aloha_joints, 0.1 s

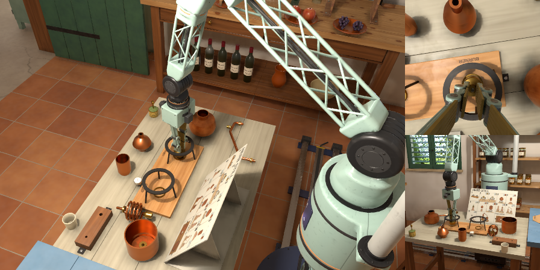R joints 17 55 113 0 13 0, 699 -201 80, 0 0 -100, -29 -96 0, 17. Torso joints 220. Camera 281 789 1195, 22 -68 -70, -94 -33 3
[0.291, 0.952, 1.973, -0.003, 0.222, 0.003, 0.09, 0.220]

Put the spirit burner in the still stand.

[0.291, 0.954, 1.971, -0.003, 0.224, 0.002, 0.04, 0.220]
